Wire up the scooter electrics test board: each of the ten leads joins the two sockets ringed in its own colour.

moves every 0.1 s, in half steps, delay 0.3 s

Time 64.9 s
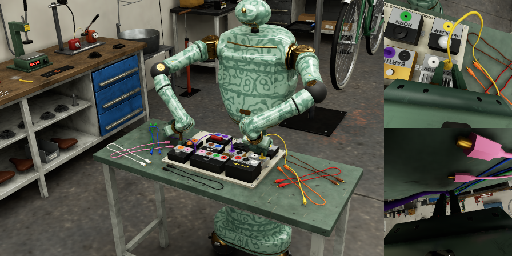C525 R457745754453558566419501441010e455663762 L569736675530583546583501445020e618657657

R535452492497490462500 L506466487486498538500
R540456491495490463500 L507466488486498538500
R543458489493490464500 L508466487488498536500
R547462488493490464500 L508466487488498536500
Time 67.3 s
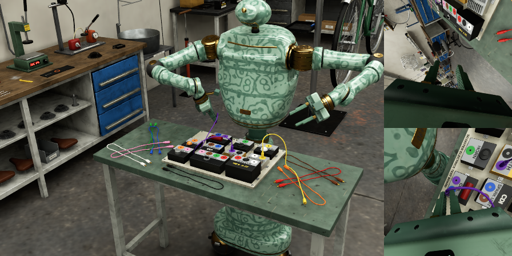C525 R522722735548587516509513401010e448668781 L595684646408537483540574445040e695649706

R517532496 L504576426486474478500
R509520499497500499500 L498566449488478477500
R503510501 L497544473492486484500
L497526488495492489500
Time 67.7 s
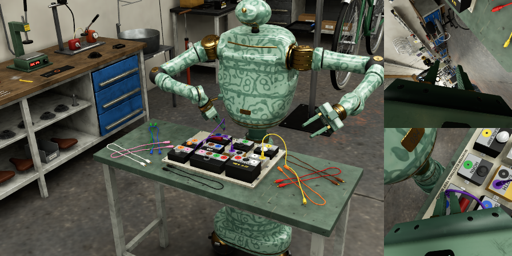C525 R531731733557582508515498401010e451677782 L603690626414534461551569448040e693651702

R501500502 L499520491496496491500
L499520491496496491500
L499518491497494492500
R500500500 L499516491497494492500
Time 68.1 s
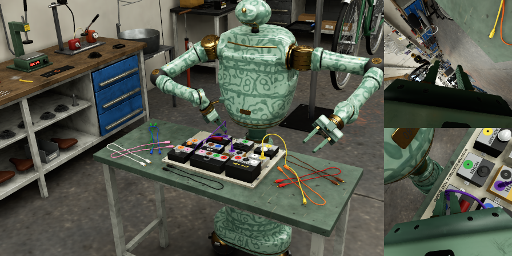C525 R532733732557582506515497401010e452679782 L603701619424541449564558450040e690650696

L499516491496496491500
Re498500501 L497516492495496492500e488488482
Re498500501 L496514493496496493500e489486483
Re500500500 L495516496497498492500e489490483
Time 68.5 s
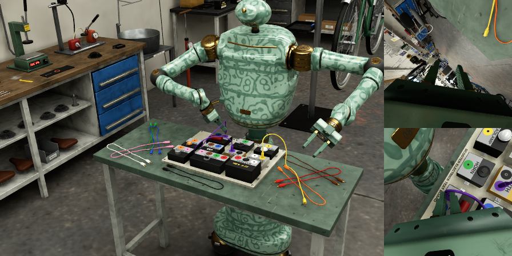C525 R532734732557582507515497401010e452679782 L603705617428544446569553451040e688649693

R501500502 L495516496497498492500e491498487
Re502498499 L497514495497496492500e493502490
Re499500498 L498512494496496493500e495506492
L500516496497498492500
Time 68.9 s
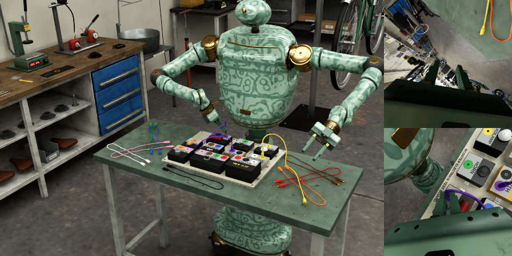C525 R532734732557582507515497401010e452679782 L602708615432546443573547451040e686647689

L498512494496498493500
R500500500 L500512496496496493500
L499522491494494487500
L497542485489492476500
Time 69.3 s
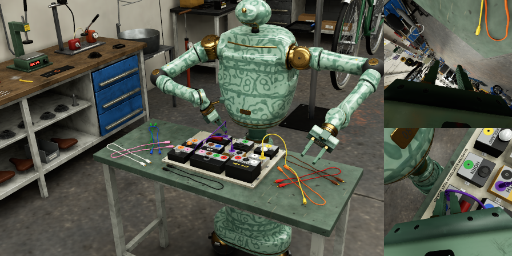C525 R532734733557582507515497401010e452679782 L602711614436549441577542452040e685648688

L497560485488492467500e484576494
L497560485486492464500e481578496
L501560487485492467500e478568495
L501556490485494469500e475562495
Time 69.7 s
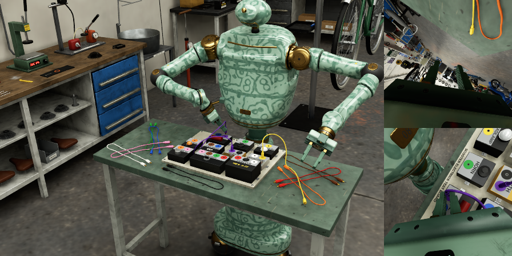C525 R532734733557582507515497401010e452679782 L602717612444552436582531453040e683655687

L501552494490496478500e478554500
L501540497
L500524500
L499514503500500500500
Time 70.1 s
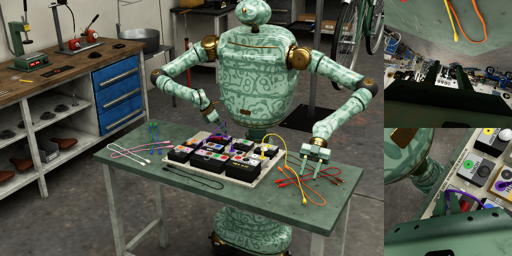C525 R532734733557582507515497401010e452679781 L602730609460557428589505455040e679670686

L500504500
hold
hold
hold
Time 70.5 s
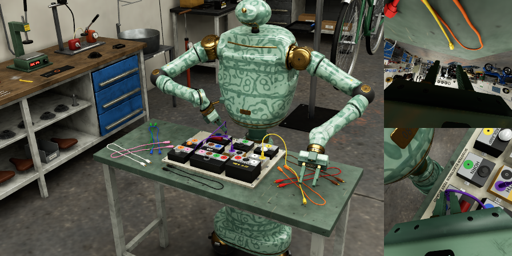C525 R532734732557582507515497401010e452679782 L601736609463557427589500455040e676675686

R497504499 L493510490500500500488
R494508499 L489524479
R494508499 L488540477
R497506499 L491548482
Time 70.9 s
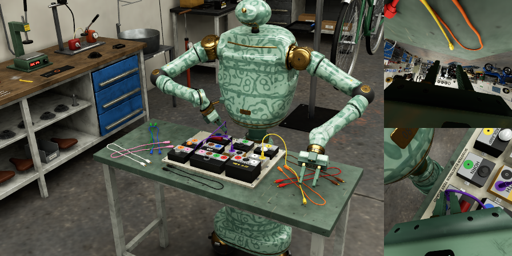C525 R532734732557582507515497401010e452679782 L601736608463557427589500455040e676675686

R500506500 L495546489
R501510502 L498538494
R501512502 L499530498
R500512500 L500520500
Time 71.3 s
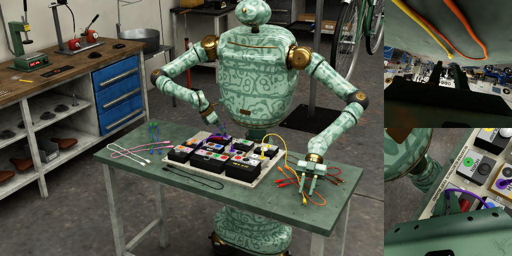C525 R531736732557582507515497401010e452679782 L599745604463557427589500455028e671683685

R500510500 L500508500
hold
L500506500
L500506500502500499472
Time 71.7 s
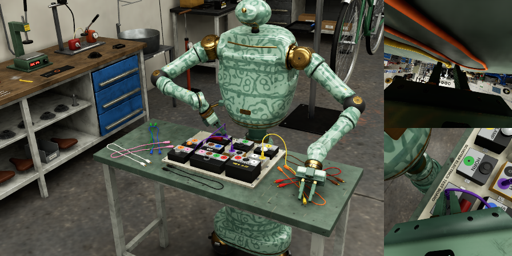C525 R531738732557582507516497401010e452680782 L599750603463557426589500455028e668687686

hold
hold
hold
hold
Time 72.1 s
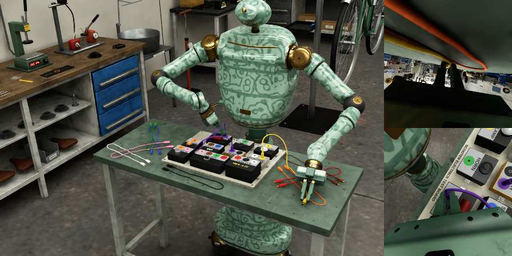C525 R531738732557582507516497401010e452680782 L599750603463557426589499455012e668687686

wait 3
R500512500
R498518501
R498522501
R500522500
R500520500
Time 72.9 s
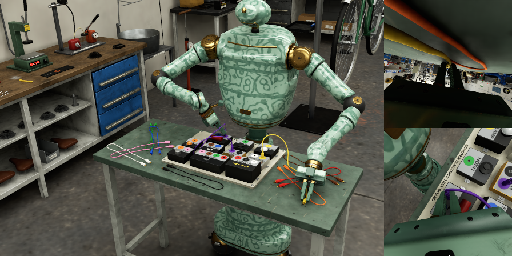C525 R531738732558582507516497401010e452680782 L599750603463557426589499455011e668687686

hold
hold
hold
R498512501
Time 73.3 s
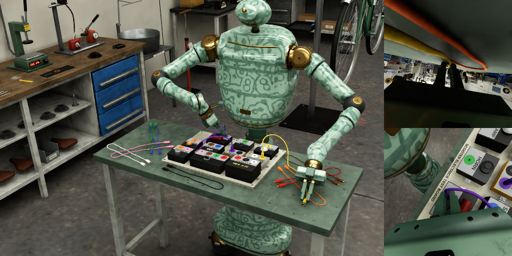C525 R531739732558581507516497401010e452681782 L599750603463557426589499455011e668687686

R498506501
R498500501
R498496501
hold
hold
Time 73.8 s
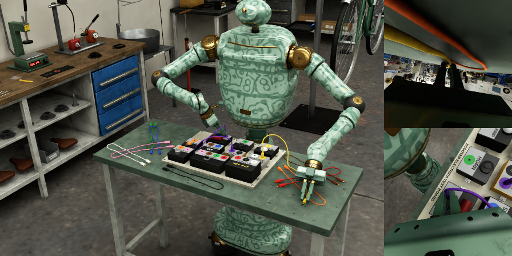C525 R531739732558581507515497401010e452681783 L599750603463557426589500455011e668687686

R498496501502500499510
hold
hold
hold
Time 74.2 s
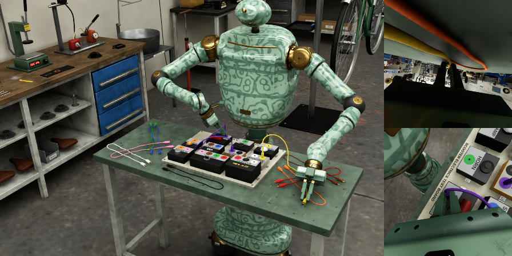C525 R531739732557582506515497401014e452681782 L599750603463557426589500455011e668687686

R499492498 L498496501
R496476500 L499482503
R488456508499500503500 L497458507506500498500
R480438518499502503500 L495438518516500495500
R464428526502506503520 L495432532525500491500
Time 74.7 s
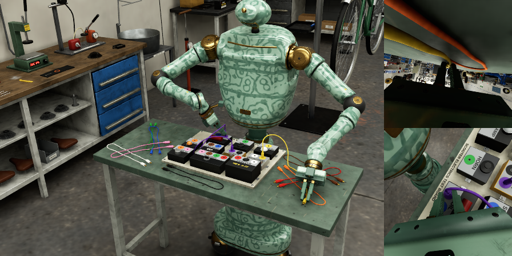C525 R531738732558582507515498401020e452680782 L599750603463557427589500455011e668687686

R448424534503510505500 L493434548533498488500
R434428538505512508500 L490438559536498486500
R420434538504516509500 L486444571538500485500
R412444533505520511500 L485454579538500485500
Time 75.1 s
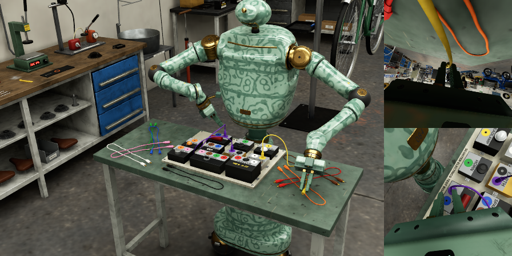C525 R526726735556583506513498401028e448673787 L598739607466565433590501456011e672676682

R405448530506524513500 L485458584538500485500
R402454525506528513500 L483462587538500485500
R400460519507532515500 L481468589537498483500
R402466514507534515500 L481474591539498482500
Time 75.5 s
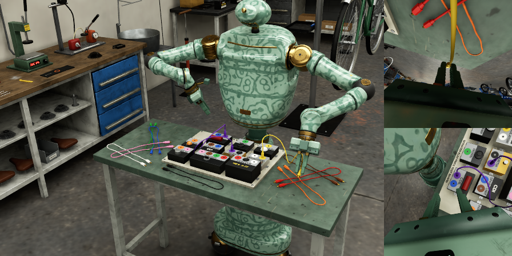C525 R510712743550586501501501400040e444661803 L596727620475584452590503457011e673667679

R408472512505534516500 L482480593537498483500
R414476508505536516500 L481486596537498483500
R419480507506536517500 L480488598537498483500
R421484506508536516500 L480492598539498482500
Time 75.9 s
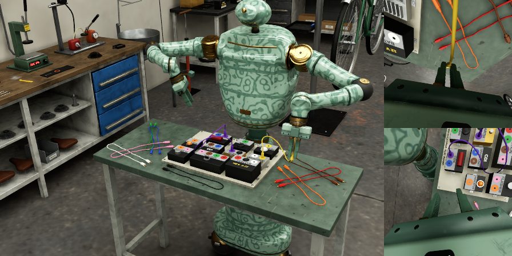C525 R489703747541591495478504403040e445653819 L592720639485596475591503459011e669666675

R425486506507536515500 L481498596537498483500
R427490505505536516500 L481502596537498483500
R428494506505536516500 L482506597537498483500
R433498507504534514500 L482514597537498483500
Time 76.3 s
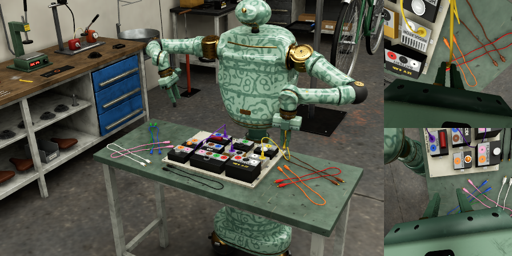C525 R471698749528595490453505412040e447650826 L589717659498600500592502461011e661667670

R443504508505528511500 L483520595536496482500
R459506507504520509500 L482528590536498482500
R481502503502510506500 L483536585536498482500
L486542571529498486500
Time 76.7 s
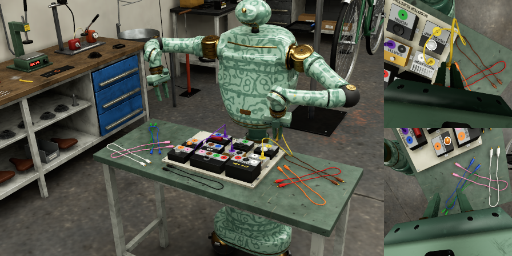C525 R456697750515598488431502427040e448648829 L585719679509596525593501462011e652669666

L490544554518498491500
R503500501 L492540536509498496500
L495532522
L499520510
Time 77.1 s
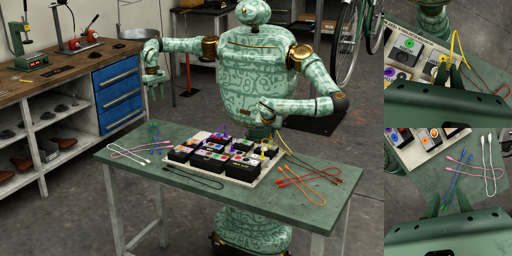C525 R450697751510599488425500434040e448648830 L582726696521585548593497464011e642676665

L500512504
hold
hold
L500500500
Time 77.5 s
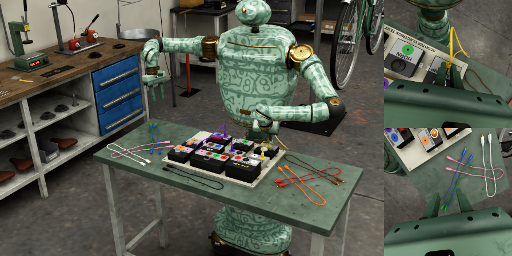C525 R451697751510599488425500434040e448648830 L581733702522583552593497464011e640681667

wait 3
L501502497
L502506492
hold
L501504497
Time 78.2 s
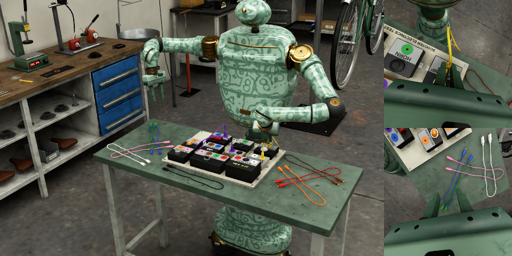C525 R451698751510599488425500434040e448648830 L581734702522583552593497464011e640682667

L500508500
L501510502
L501512502
L500514500
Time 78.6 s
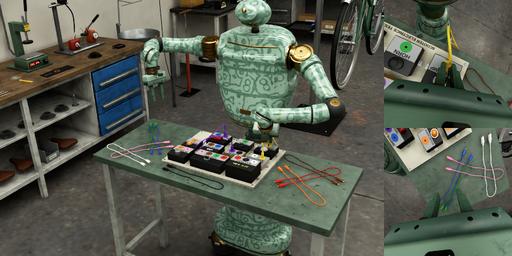C525 R451697751510599488425500434040e448648830 L581735701522583552593497464011e640682667

hold
hold
hold
L500514500
